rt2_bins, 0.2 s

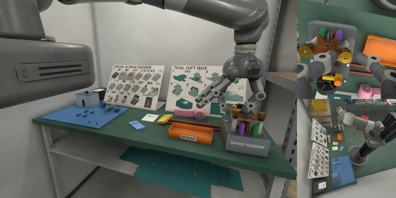R 481 -391 954, 0 0 -100, -18 98 0, 31, tips 0 -28 176, 30 123 159, 0 26 178, -30 124 157. Base. Camera -99 -325 1130, 87 40 -27, 42 -91 -1

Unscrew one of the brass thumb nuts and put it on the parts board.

0 128 128 128 128 128 130 221 128 133 128 128 128 128 128 123 128 128 128 128 128 128 128
